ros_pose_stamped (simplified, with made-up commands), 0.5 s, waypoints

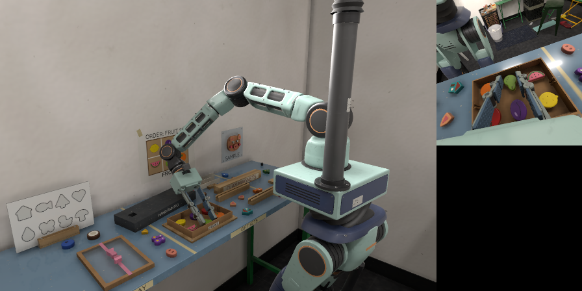R 292 286 832, -77 -4 -64, -6 100 1, 36. Base. Camera -496 819 1333, 77 -58 -25, -60 -80 -1
pose: {position: {x: 0.2915, y: 0.2858, z: 0.8321}, orientation: {x: 0.027, y: -0.905, z: 0.009, w: 0.424}}
gripper: {position: 0.0363}
base: {forward: 0.0000, left: 0.0000, turn_left: 0.000}

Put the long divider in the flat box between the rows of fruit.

pose: {position: {x: 0.2990, y: 0.2704, z: 0.8854}, orientation: {x: -0.019, y: -0.906, z: -0.014, w: 0.422}}
base: {forward: -0.0001, left: 0.0000, turn_left: 0.000}
